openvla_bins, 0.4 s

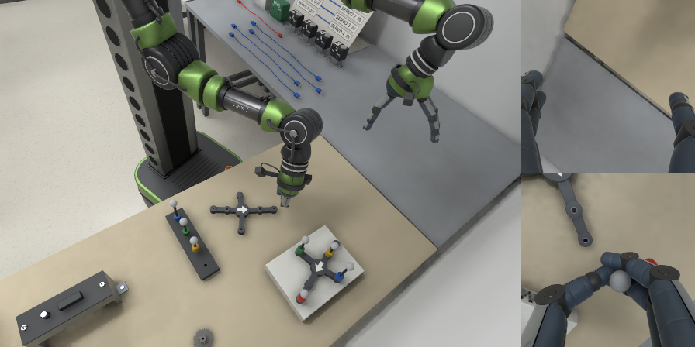R 62 53 803, -7 37 93, 11 -92 38, 0, tips 0 1 138, 12 1 143, -12 2 143. L 331 -105 707, 12 76 64, -89 -20 42, 126, tips 0 75 145, 12 -74 147, -12 -74 147. Base. Camera 753, 9 -58 -81

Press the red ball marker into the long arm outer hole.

130 129 133 134 128 128 0 128 105 141 128 147 137 128 147 137 128 128 128 128 128 128 255 128 128 128 128 128 128 128 128 128 128 128 128
